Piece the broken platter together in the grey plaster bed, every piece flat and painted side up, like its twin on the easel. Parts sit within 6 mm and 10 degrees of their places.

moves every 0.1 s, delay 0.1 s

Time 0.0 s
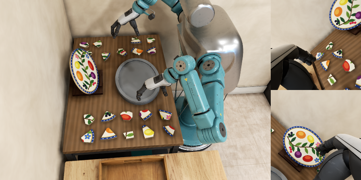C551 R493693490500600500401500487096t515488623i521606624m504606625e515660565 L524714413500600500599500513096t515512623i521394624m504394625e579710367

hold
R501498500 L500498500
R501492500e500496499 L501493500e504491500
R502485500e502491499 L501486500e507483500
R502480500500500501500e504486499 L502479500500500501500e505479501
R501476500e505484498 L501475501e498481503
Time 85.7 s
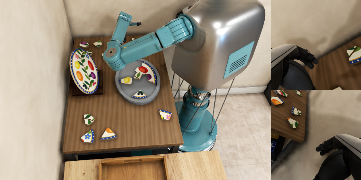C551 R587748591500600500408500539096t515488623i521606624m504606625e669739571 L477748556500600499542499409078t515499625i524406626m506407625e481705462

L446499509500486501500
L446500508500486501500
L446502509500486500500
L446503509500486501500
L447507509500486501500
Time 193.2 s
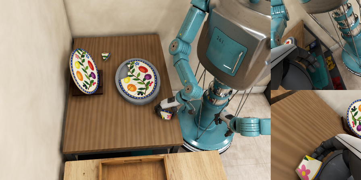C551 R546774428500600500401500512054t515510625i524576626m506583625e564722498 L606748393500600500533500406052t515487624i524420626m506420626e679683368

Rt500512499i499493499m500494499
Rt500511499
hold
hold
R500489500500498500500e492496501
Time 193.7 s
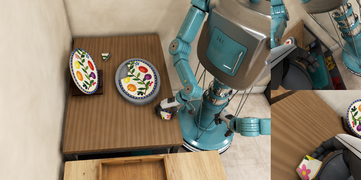C551 R546774428500600500401500512052t515511624i524575625m506582625e564722498 L606748393500600500533500406052t515487624i524420626m506420626e679683368

R499478501500496500500e483492504
R494473506499490499500e476494513
R489475512499484499500e473497524
R484481518499482499500e471498533
R481487522499481499500e472497538
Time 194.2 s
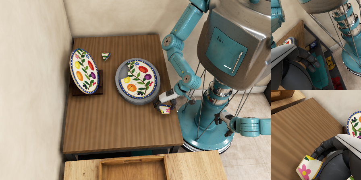C551 R543762431501600498400501494052t515511624i524575625m506582625e554720504 L606748393500600500533500406052t515487624i524420626m506420626e679683368

R479493524499481500500e476498542
R478497524499482500500e480497544
R478499524499482499500
R478499524498481499500
R478500525498481500500
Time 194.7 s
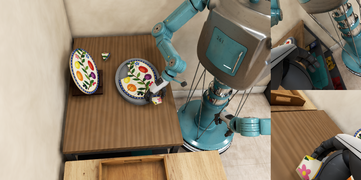C551 R530760445503600496410501456052t515511624i524575625m506582625e539717531 L606748393500600500533500406052t515487624i524420626m506420626e679683368

R478500525498482500500
R478500525498482500500
R478500525498481500500
R478500525498481500500
R478500524498482500500
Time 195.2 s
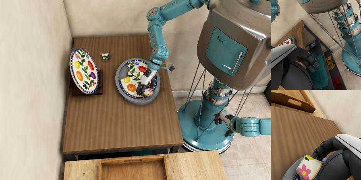C551 R518760459504600494431498428052t515511624i524575625m506582625e533707553 L606748393500600500533500406052t515487624i524420626m506420626e679683368

R478500524498482500500
R478500524498481501500
R478500525498481501500
R478501525498481500500
R478500524498481500500
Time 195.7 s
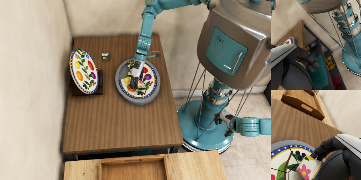C551 R506760472506600492460495409052t515511624i524575625m506582625e530695565 L606748393500600500533500406052t515487624i524420626m506420626e679683368

R478499524498482501500
R478499525498482501500
R478500525498481501500
R478500524498480501500
R479501523497480501500
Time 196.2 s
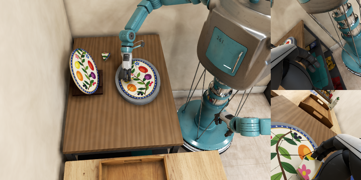C551 R495760484506599491489491401052t515511624i524575625m506582625e530691568 L606748393500600500533500406052t515487624i524420626m506420626e679683368

R481505521497481501500
R485509517498483502500
R491507510499490502500
hold
R500500501500499500500
